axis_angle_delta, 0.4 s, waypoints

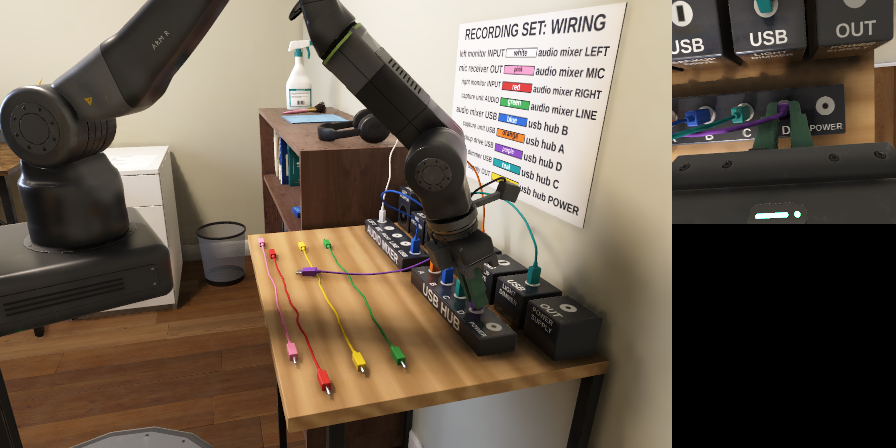R 539 -428 815, 35 -12 -93, -32 -95 0, 11. Base. Camera 19 -835 1153, 52 79 -34, 84 -55 0

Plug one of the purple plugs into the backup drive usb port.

position: 0.7 0.4 5.8; rotation: 0.97 0.08 -0.22 0.1; gripper: 0.0
base: 0.0 0.0 0.0
